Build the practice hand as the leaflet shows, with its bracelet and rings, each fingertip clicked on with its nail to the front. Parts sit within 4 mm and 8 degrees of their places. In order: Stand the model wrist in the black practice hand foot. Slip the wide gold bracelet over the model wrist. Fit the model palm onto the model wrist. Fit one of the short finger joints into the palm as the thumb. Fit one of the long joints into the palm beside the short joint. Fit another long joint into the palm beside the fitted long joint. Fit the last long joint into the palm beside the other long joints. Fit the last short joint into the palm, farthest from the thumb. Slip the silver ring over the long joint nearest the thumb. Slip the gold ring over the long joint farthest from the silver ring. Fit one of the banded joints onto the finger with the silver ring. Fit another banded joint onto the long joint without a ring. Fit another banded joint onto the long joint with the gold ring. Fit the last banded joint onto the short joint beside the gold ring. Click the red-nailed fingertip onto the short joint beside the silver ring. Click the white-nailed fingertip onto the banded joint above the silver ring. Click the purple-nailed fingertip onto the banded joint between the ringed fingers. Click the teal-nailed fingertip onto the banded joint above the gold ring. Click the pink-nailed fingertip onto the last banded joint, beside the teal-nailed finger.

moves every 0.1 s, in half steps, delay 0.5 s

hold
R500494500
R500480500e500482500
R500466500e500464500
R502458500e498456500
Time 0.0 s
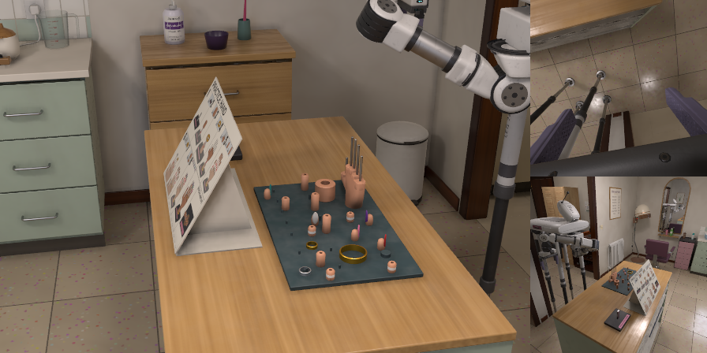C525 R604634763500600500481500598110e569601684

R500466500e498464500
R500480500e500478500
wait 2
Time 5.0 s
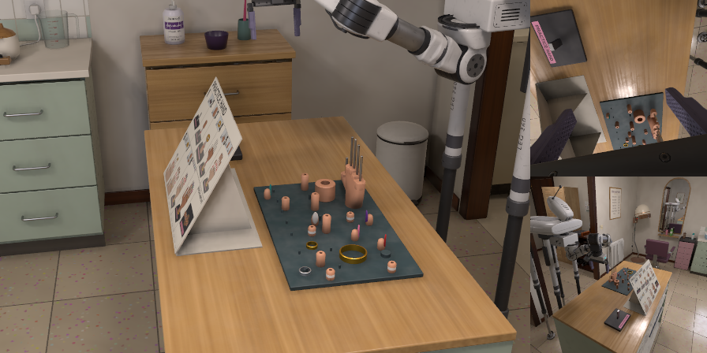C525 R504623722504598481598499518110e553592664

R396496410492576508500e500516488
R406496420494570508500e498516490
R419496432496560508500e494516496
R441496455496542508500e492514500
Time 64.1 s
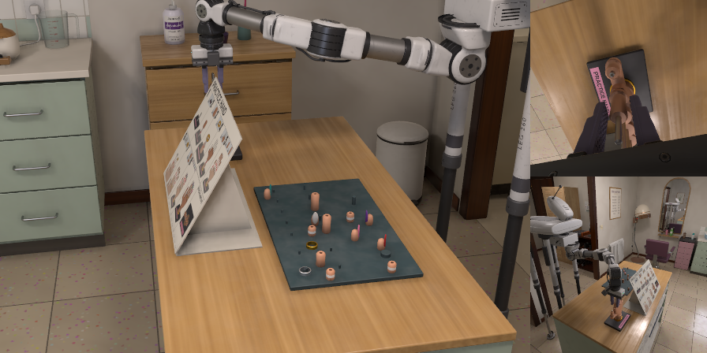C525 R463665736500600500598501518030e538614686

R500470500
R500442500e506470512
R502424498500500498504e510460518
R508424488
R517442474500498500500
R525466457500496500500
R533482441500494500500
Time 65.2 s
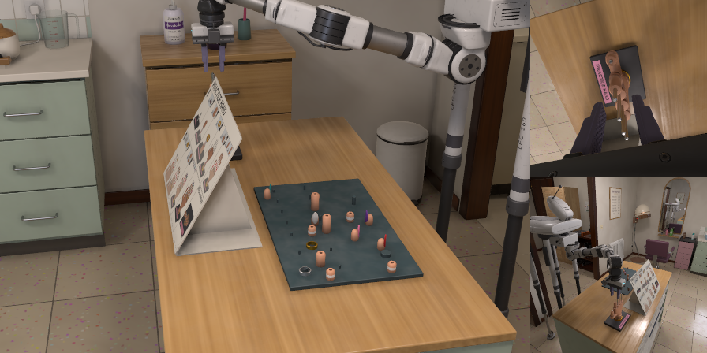C525 R465648733500600500598500518034e540606686

R572528388500490498500e574502386
R572528388500490498500e578506396
R570528385500490498500e584508404
R570530385500488498500e588510412
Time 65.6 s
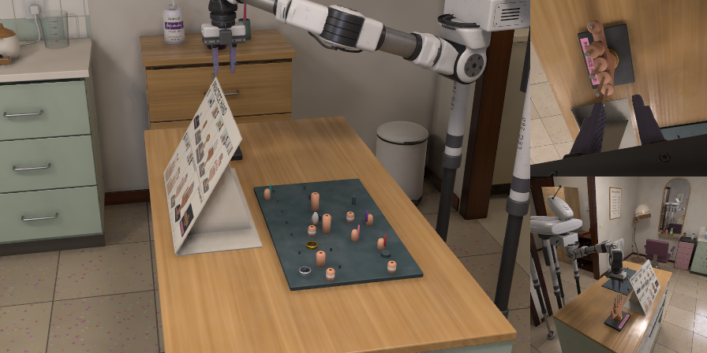C525 R475647716499600500597501524034e550602660

R568538389500488500500e590514420
R568548393500490500500e592520428
R566556395500490498500e589528436
R564560397500490498500e589530444
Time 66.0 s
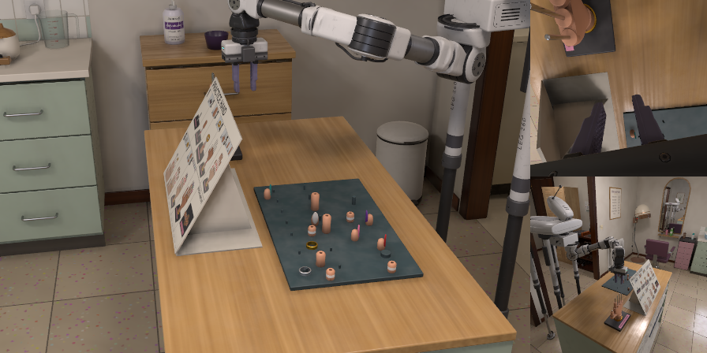C525 R488652696499600500595501530034e561602643

R562562397500490498500e589530452
R564562397500490498500e591532458
R564564399500492500500e593534464
R562562401500492500500e587530472
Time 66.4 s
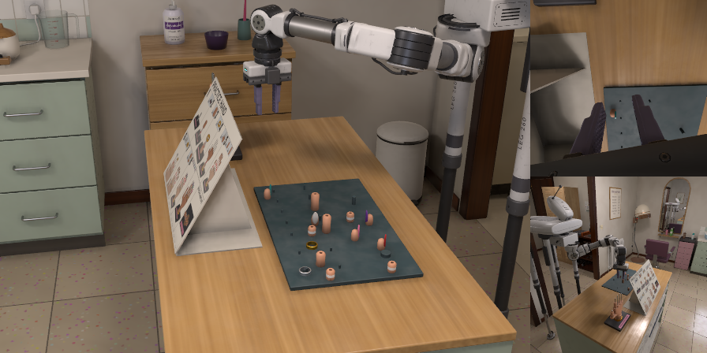C525 R505661670499600500592501538034e585607622

R554560413500492500500e574528480
R546554429500492500500e556526487
R527544457
R512530480
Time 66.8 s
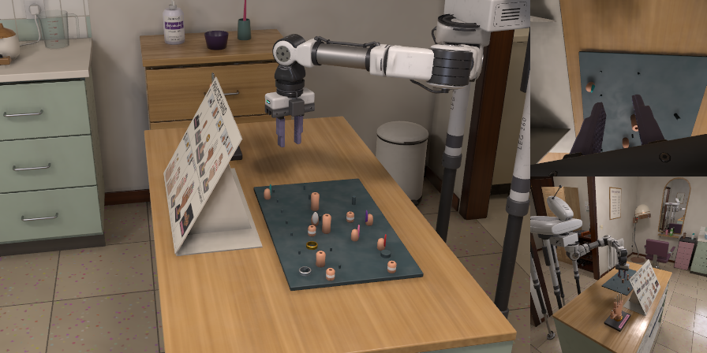C525 R516672651500600500590500544034e599612615

R504518494
R502508498
hold
R498500500
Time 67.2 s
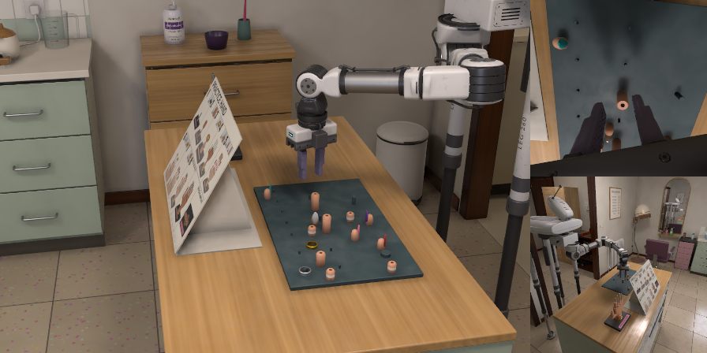C525 R528685633500600500587500549034e615618610

hold
hold
hold
R500510500
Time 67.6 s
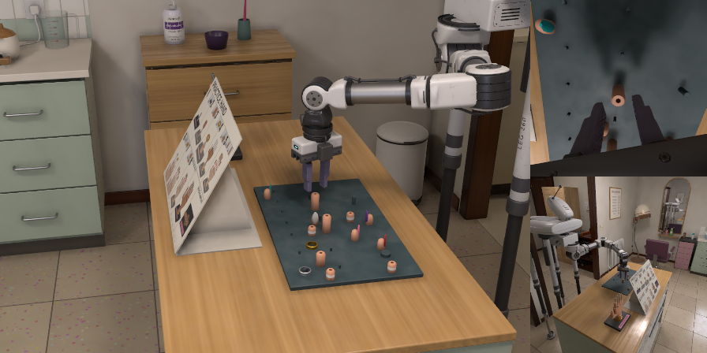C525 R529689630500600500587500549034e617620610

R500520500
R500530500
R500534500
R502532500
R500526500500500500467
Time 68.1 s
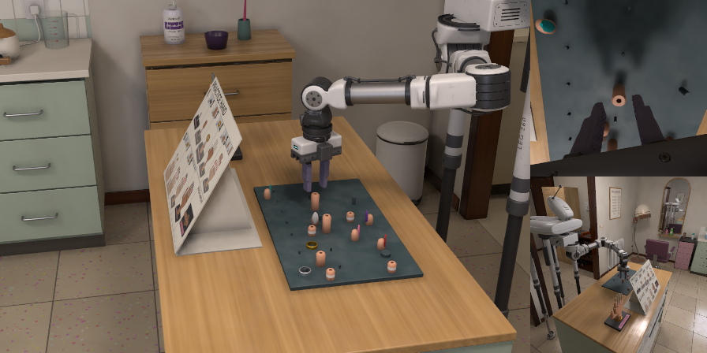C525 R529689630500600500587500549034e617620610

R500516500
R500508500
hold
hold
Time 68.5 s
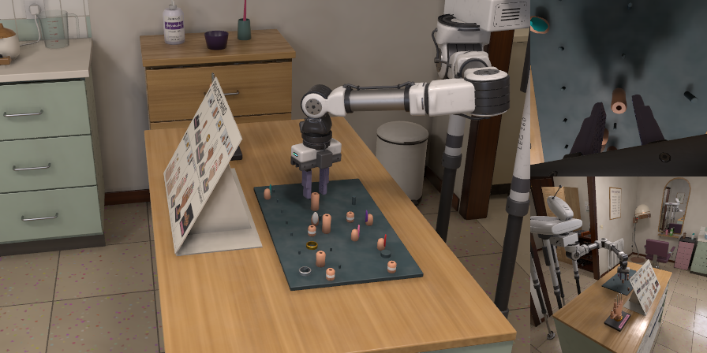C525 R529695630500600500587500549034e616624610

hold
hold
hold
R500488500e496486502
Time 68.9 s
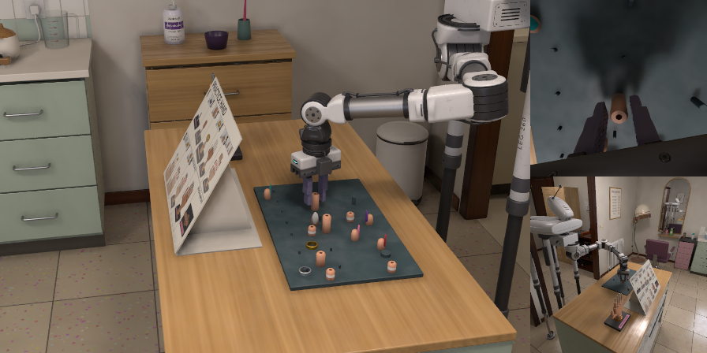C525 R529699630500600500587500549021e616626609

R500474500
R496460506
R490450518500502500500
R473440541500504500500
R459436563500506498500e446464513
R446434579500508498500e426460520
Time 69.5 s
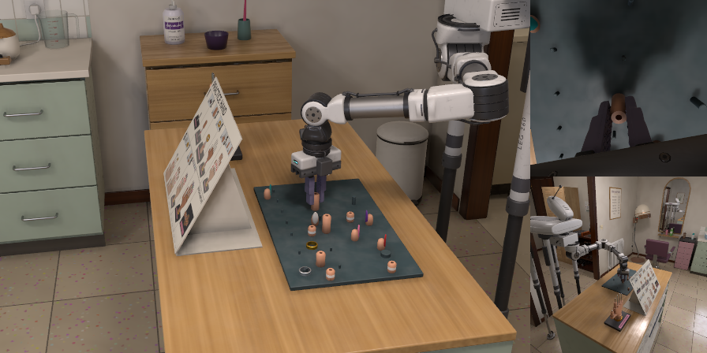C525 R529698630500600500587500550018e616625610

R442432587500508500500e419462526
R442432589500508500500e421466530
R442430591500508500500e417468536
R440430591500510500500e419468540
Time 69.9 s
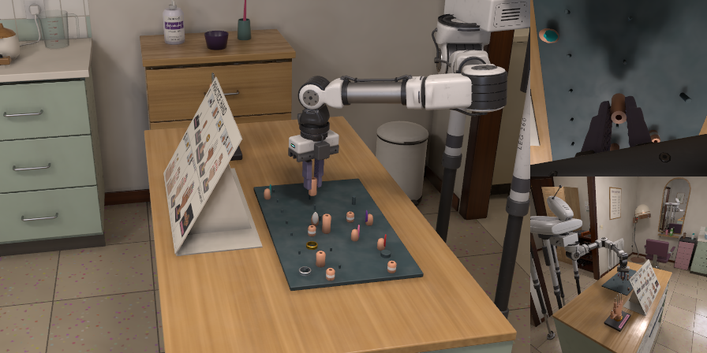C525 R526686636499600500588500548018e610618611

R440432591500510500500e421468546
R440438591500510500500e419470554
R438442595500508502500e419474560
R436452599500510502500e419480566
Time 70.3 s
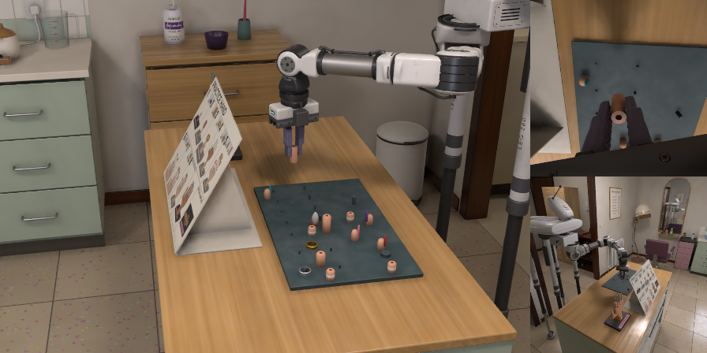C525 R515674652500600500590500543018e598612615

R434460601500510500500e418484574
R434466603500510500500e420488582
R432466603500510502500e422490590
R434466603500510502500e428492596
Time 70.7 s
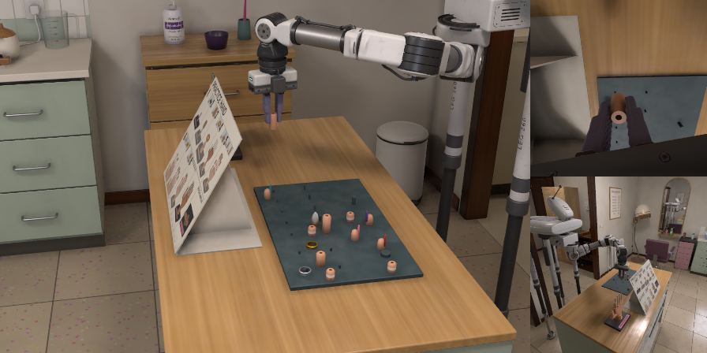C525 R501658673501600500593500536018e576604628

R432464603500510502500e432494607
R432466603500510500500e440498615
R434468601500510500500e447498623
R442474591500510502500e458500617
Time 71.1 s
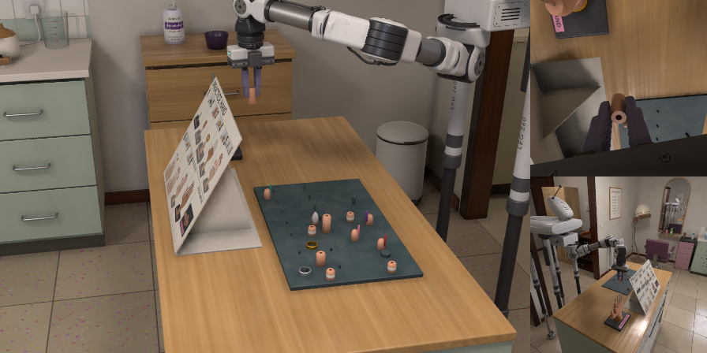C525 R489651691501600500595500531018e563602641

R450480575500508502500e470502607
R465486549500506502500
R479492528
R490498512
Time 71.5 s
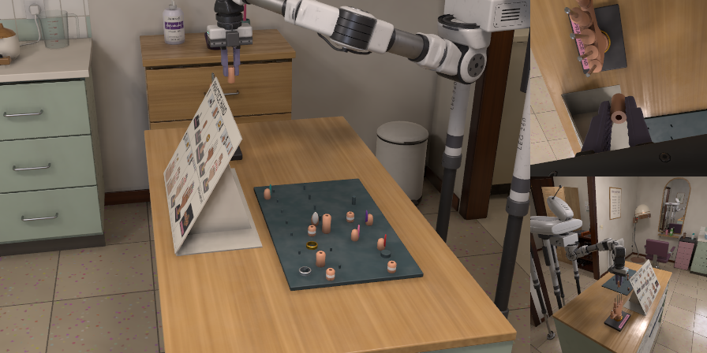C525 R475643713501600500597499523018e549601663

R494500506
hold
hold
hold
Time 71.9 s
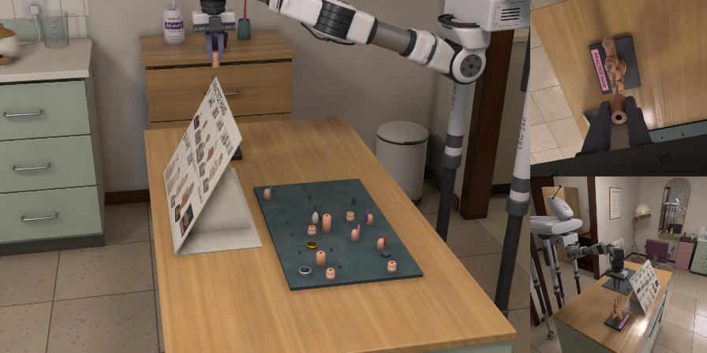C525 R465639729501600500598499518018e542601685

R500510498
R500522496
R500528494
R502526496
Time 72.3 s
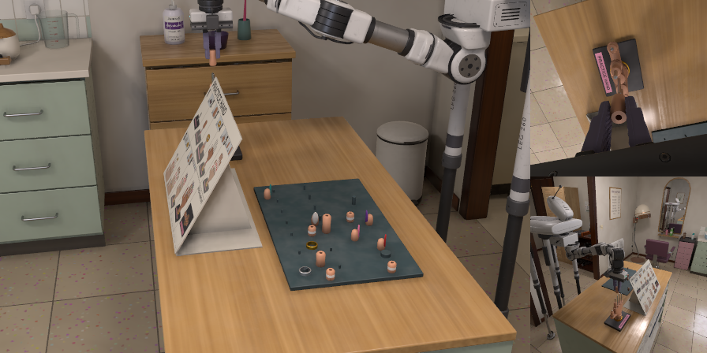C525 R464638730500600500598500517018e541602689

R502520498
R500518500
hold
hold
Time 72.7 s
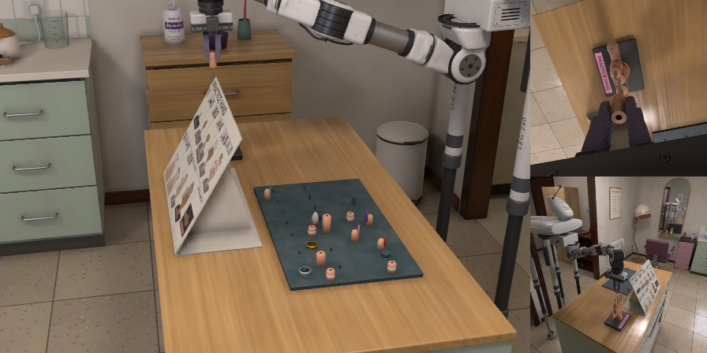C525 R464641730500600500598500517018e541603687

hold
R500510500
R500524500
R500544500
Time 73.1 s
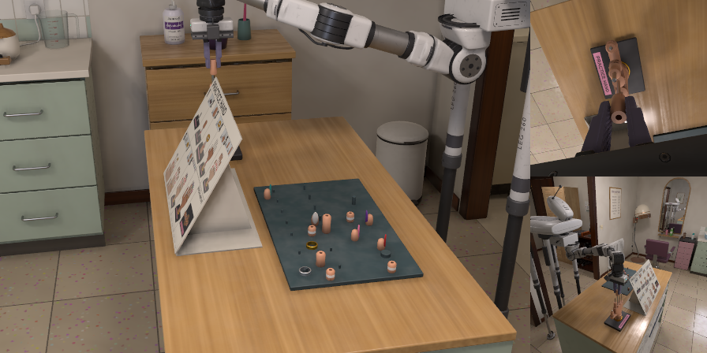C525 R464645729500600500598500517018e540605685

R500556500e498520484
R500562500e498522484
R500556500e496520488
R500542500
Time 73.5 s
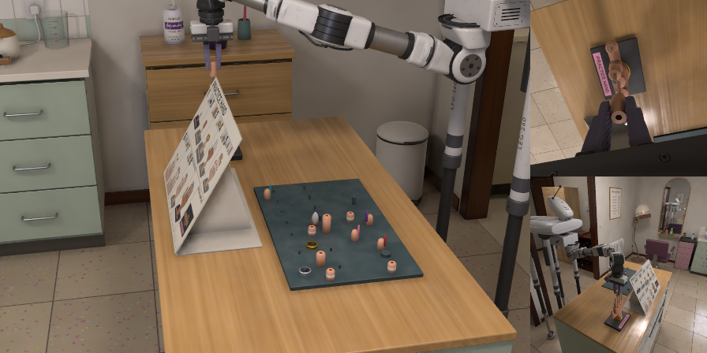C525 R464647729500600500598500517018e540605685

R500528500500500500512
R500514500
hold
hold
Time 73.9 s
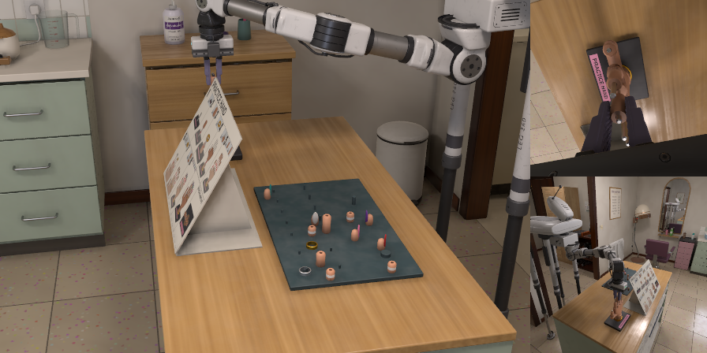C525 R464658729500600500598500517018e540609682

hold
hold
hold
hold
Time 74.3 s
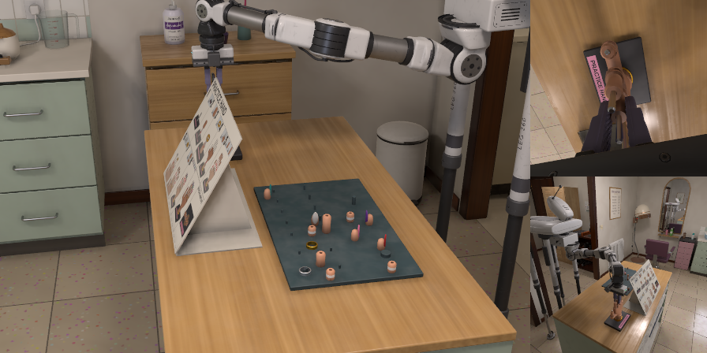C525 R464663729500600500598500517018e539612680

R500488500
R500470500
R500442500
R502424500500500500504
R510428492500498500500
R524448479500494500500e517466472
R547474453500488500500e528470427
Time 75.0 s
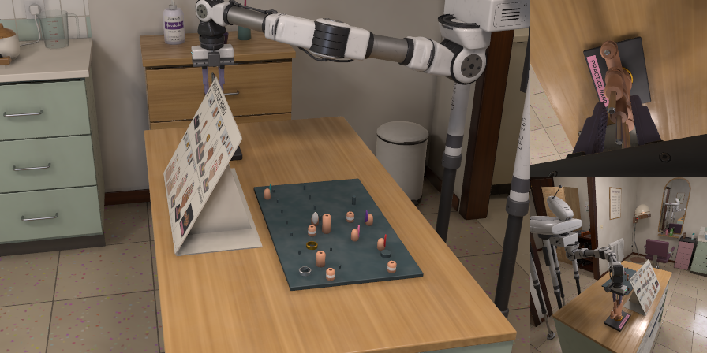C525 R464663729500600500598500517030e539612681

R565494433500482500500e542476393
R580514416500478500500e555488375
R588526406500478498500e565496373
R588536400500476498500e575500378
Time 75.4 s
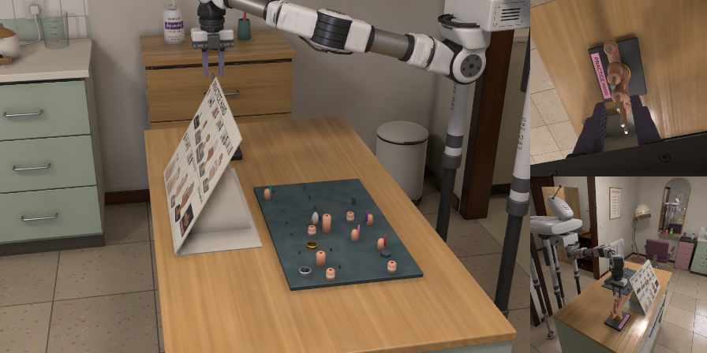C525 R465650729500600500598500518030e540607682

R586538398502476498500e580502388
R582540396502474498500e586506398
R578540394500474498500e590508408
R574540392500476498500e592510418
